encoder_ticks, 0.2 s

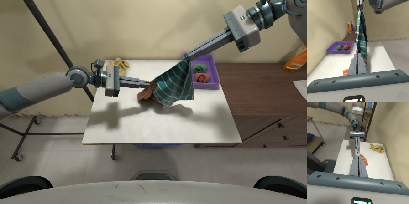R joints 65 53 -41 122 111 -75 -22, 504 -130 1162, 3 77 -64, 100 -4 0, 2. L joints 51 53 -67 123 96 -29 -32, 516 31 1002, 16 -92 -35, -98 -17 0, 3. Torso joints 734. Base. Head 0 56. Camera 126 0 1447, 56 0 -83, 0 -100 0
2786,2648,1576,3432,3306,1195,1800,2,2633,2646,1284,3449,3139,1716,1684,3,734,0,0,2048,2048,2685

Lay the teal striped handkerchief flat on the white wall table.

2787,2649,1578,3431,3307,1194,1799,0,2631,2647,1285,3447,3143,1715,1679,12,734,0,0,2048,2048,2685
